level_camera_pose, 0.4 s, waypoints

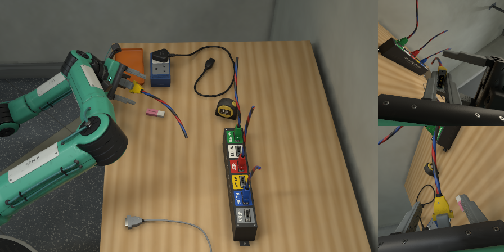R -132 1245 1247, 78 60 18, -38 69 -62, 75. L -146 1257 1269, 73 -21 -66, -58 -70 -42, 14. Camera 1429, 2 75 66, 100 -2 0
R467811562578560518462569438075 L464814567573479434442430458014

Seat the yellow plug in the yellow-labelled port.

R466800561578559518462569438075 L464804567573479435442430458000
